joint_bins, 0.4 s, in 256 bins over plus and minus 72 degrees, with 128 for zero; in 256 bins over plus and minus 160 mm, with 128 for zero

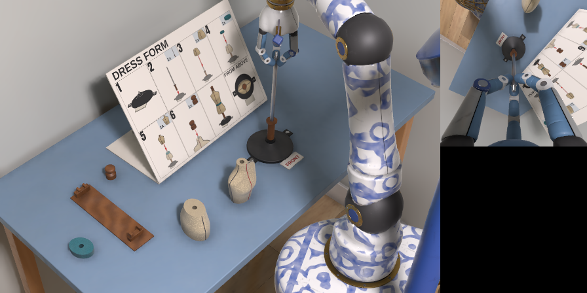R joints 35 12 -12 88 3 81 -33, 362 -304 283, 0 0 -100, 97 -24 0, 4, tips 0 -10 147, 10 4 146, -8 6 146. Torso joints 468. Base. Camera 7 972 1288, 26 -67 -70, -93 -36 0

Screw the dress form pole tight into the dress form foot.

120 128 119 128 130 128 211 0 128 128 128 128 129 128 127 127 128 128 128 128 128
